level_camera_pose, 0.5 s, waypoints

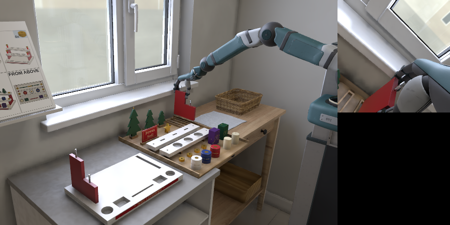R 86 462 1548, -13 98 13, -70 -18 69, 58, tips 15 9 125, 21 89 125, 4 75 124. Base. Camera 1439, 1 35 94, 100 -3 0
R521615637487598513430482569058t500500500i500500500m500500500 B500500500

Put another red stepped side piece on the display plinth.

R541608619484597516432477570045t502518498i500484499m500501500
